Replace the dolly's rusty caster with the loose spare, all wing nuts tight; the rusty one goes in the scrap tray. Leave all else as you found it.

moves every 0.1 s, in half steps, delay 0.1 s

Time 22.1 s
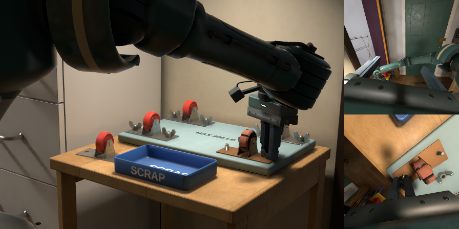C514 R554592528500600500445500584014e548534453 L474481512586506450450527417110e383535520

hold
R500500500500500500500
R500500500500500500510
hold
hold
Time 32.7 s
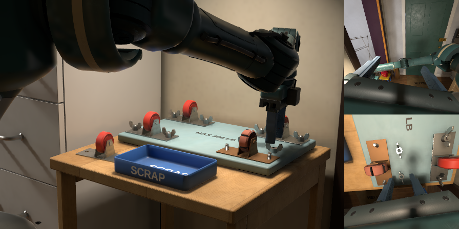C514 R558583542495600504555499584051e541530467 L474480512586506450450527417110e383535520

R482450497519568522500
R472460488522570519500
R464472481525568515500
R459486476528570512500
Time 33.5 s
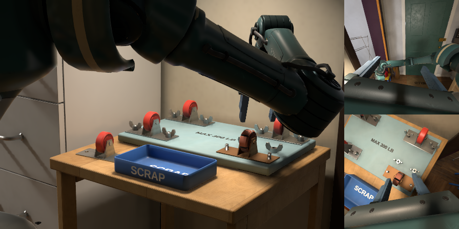C514 R546573535502588547600499497055e550543435 L474481512586506450450527417110e383535520

R466502473526564495500
R471504477523558494500
R478510481519552493500
R490518491512538493500
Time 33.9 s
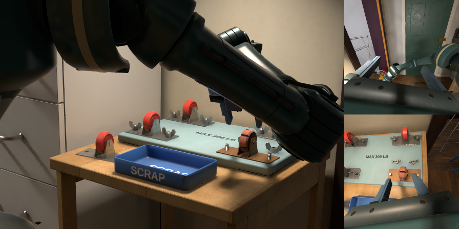C514 R539573530530578555588500453055e546550431 L474480512586506450450527417110e383535520

R498524499507522496500
R501518502
hold
R500502500500500500500
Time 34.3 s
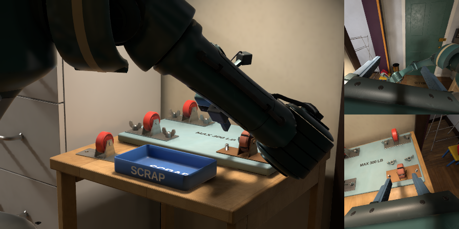C514 R539577529540574554581500441055e544553431 L474481512586506450450527417110e383535520

hold
hold
hold
R513518514
R523536528
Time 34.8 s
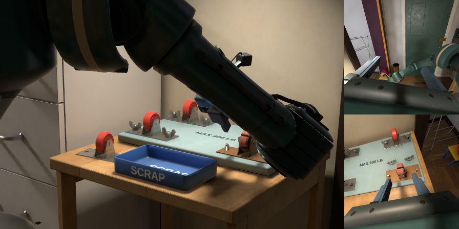C514 R540579530540574554581500441055e543554432 L474480512586506450450527417110e383535520

R526544533
R523540529e496502515
R518532524e500496515
R513522518500502500460e500496513
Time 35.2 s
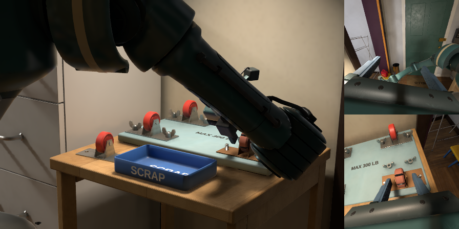C514 R544587536540574554581500441055e542555434 L474481512586506450450527417110e383535520

R505512510500502500460
R501504502502500501460
R500500500500500500460
R501500498500500500500
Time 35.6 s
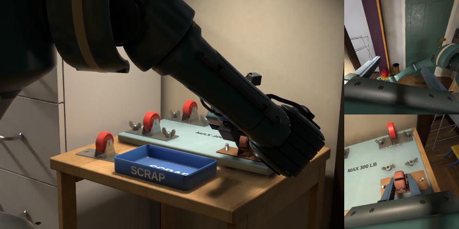C514 R545589538540574554581500441028e542554436 L474481512586506450450527417110e383535520

hold
hold
hold
R500470500
R494440498
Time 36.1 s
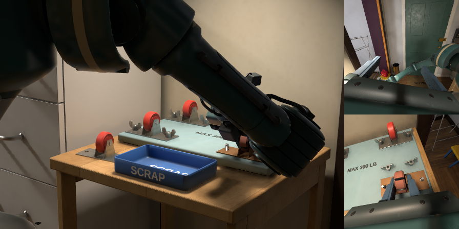C514 R545589538540574554581500441028e542554436 L474481512586506450450527417110e383535520

R469426491
R437436480
R408460471e492506514
R392486464e498492520
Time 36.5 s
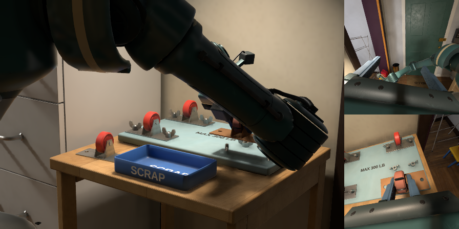C514 R536575535540574554580500440028e543553438 L474481512586506450450527417110e383535520

R384500462e507474533
R388504463e509466546
R401516467498500501500e504468551
R417524472e498470551
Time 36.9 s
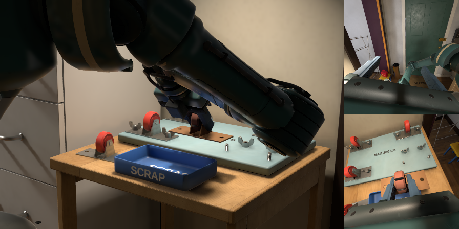C514 R515574528540574554580500440028e544548444 L474481512586506450450527417110e383535520

R436528477e495474544
R454524485e494484534
R478514491e495492517
R492504498e498496506
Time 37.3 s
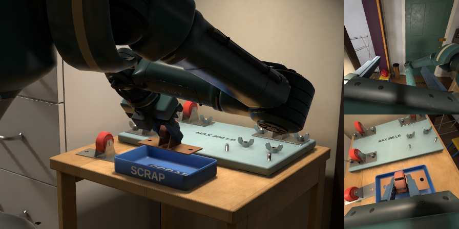C514 R501580524540574554580500441028e543543454 L474481512586506450450527417110e383535520

hold
hold
hold
R498522501e502492507
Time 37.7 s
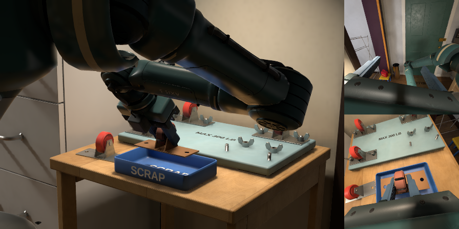C514 R500580523540574554581500441028e543543454 L474481512586506450450527417110e383535520

R497544503e504482514
R499552502e503478518
R500546500e501478517
R499536498e500484515
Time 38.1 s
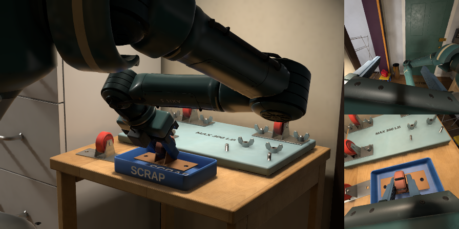C514 R500589524540574554581500441028e543540457 L474481513586506450450527417110e383535520

R498524499e499488512
R500516500e498494508
R500510500500500500527e499496504
hold
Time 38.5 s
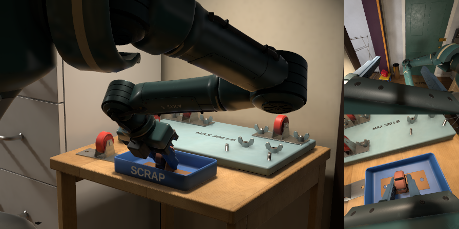C514 R500593524540574555581500441028e543537459 L474480512586506450450527417110e383535520

hold
hold
hold
hold
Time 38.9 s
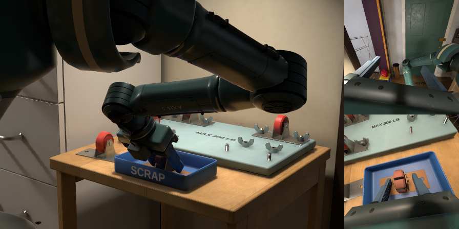C514 R500595524540574554581500441055e543537459 L474481512586506450450527417110e383535520

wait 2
R495466494
R493428490
R485400494500498500500
R478392498500496500500e504448528
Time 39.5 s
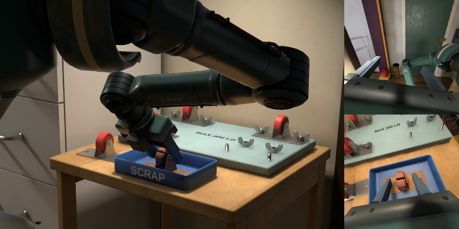C514 R499585522540574554581500441055e544533460 L474480512586506450450527417110e383535520

R464396508500496500500e491424554
R450404521501496498500e473412571
R428432533501494498500e449416583
R409462542e424426588
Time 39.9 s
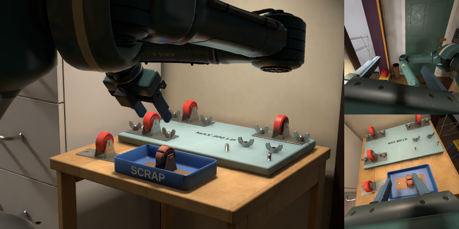C514 R491565524538574556582500443055e542520470 L474480512586506450450527417110e383535520

R397488547500496500500e410450582
R397506547500494500500e406486566
R409536540500494500500e415518548
R427564535502494501500
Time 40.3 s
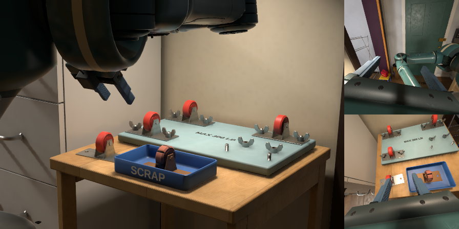C514 R470561534537573557584500446055e524510487 L474480512586506450450527417110e383535520

R450578527
R472578519502496501500
R490566514
R500548513500498500500
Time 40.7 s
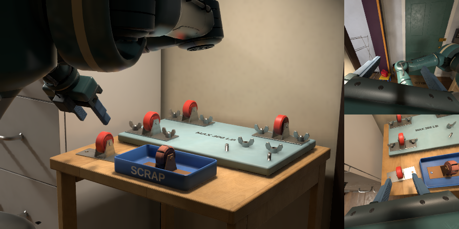C514 R458577540535573559586500449055e511520492 L474480512586506450450527417110e383535520

R502526507
hold
hold
R500500500
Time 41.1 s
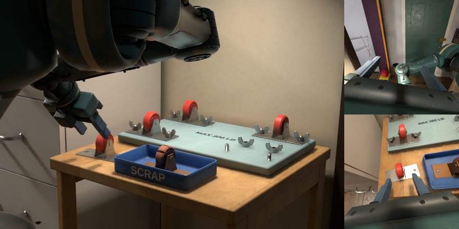C514 R459582542535573559586500450055e510522491 L474480512586506450450527417110e383535520

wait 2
R507518519500498500500
R514536537
R519546543500498500500
R518542539
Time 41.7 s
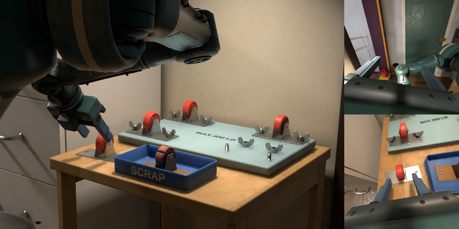C514 R460586546534573560587500450055e510524491 L474480512586506450450527417110e383535520

R516534530
R511524520500500500460
R507514510500500500460
R503504503500500500460
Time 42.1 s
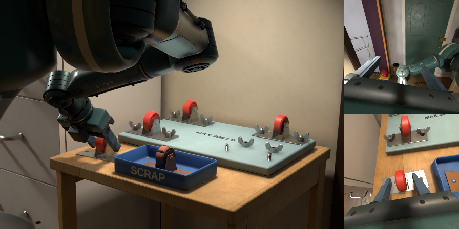C514 R464594553534573560587499451050e509527490 L474481512586506450450527417110e383535520

R500500500500500500460
R500498500500500500463
R500500500
hold
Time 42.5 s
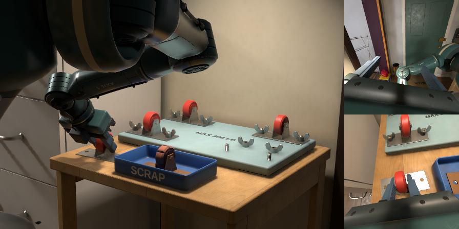C514 R464594553534573560587499451028e509527490 L474481512586506450450527417110e383535520

hold
R500470500e507478504
R501440498e513464506
R509412498e524452503
R524408490500504500500e537448496
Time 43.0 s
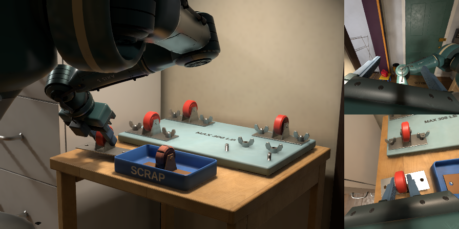C514 R464588553534573560587500451028e511523491 L474481513586506450450527417110e383535520

R560434480e560460480
R591472468500504500500e582476461
R609492461502506501500e590482449
R609498461502506501500
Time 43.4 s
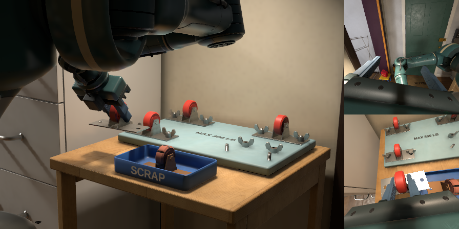C514 R479575547535573559586500449028e528514484 L474481513586506450450527417110e383535520

R607498460500506500500
R607498462
R607500460501504498500e570484423
R607500460501506498500e560484422
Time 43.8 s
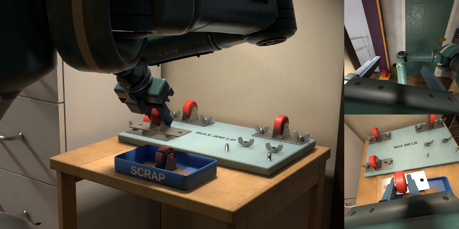C514 R499574540537573558584501446028e542512472 L474480513586506450450527417110e383535520

R605504462500506500500e556488416
R602510463500506500500e550494413
R591516466e537498423
R577520472498504499500e526498439
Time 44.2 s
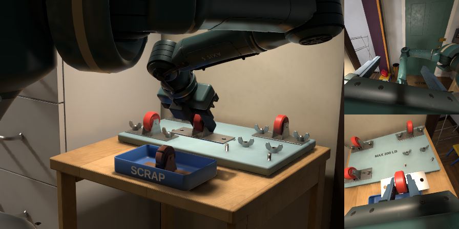C514 R522576532539572557582500443028e554510454 L474481513586506450450527417110e383535520

R561520478
R542514485500502500500
R521508492
hold
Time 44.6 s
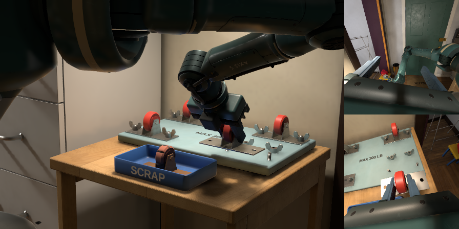C514 R536580527540573555581500441028e558510443 L474481512586506450450527417110e383535520

hold
hold
hold
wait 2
R515498521
